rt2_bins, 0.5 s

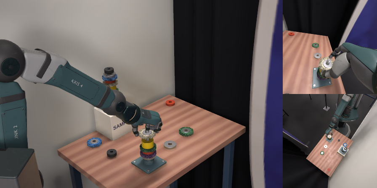R 417 -288 136, 39 13 -91, 32 -95 0, 36, tips 15 12 124, 15 80 125, 6 46 62. Base. Camera -677 -455 847, 88 14 -46, 13 -99 -6

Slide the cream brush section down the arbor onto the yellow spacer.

0 128 128 114 128 128 128 199 128 128 128 128 128 128 128 128 128 128 128 128
